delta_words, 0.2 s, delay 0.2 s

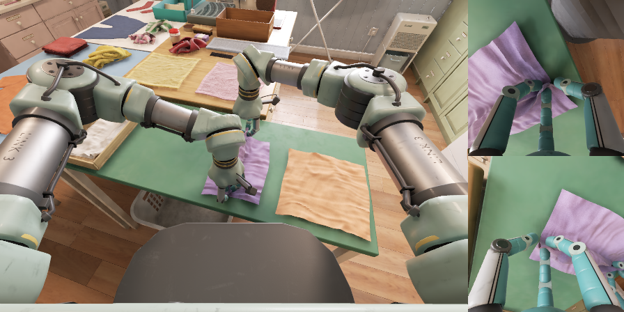R 42 498 499, 0 100 0, -30 0 -95, 12, tips 0 -24 147, 8 3 146, -9 3 146. L -19 534 291, 1 100 1, -30 1 -95, 13, tips 0 24 146, 12 -8 147, -6 -2 145. Base. Head 0 52. Camera 550, 0 79 62, 100 0 0

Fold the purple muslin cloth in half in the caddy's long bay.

R up 3 away 1 close 12t500500500i496499498m505499498 L left 2 up 4 near 1 tipaway 0 close 13t500501501i492506497m502500499 B500500500
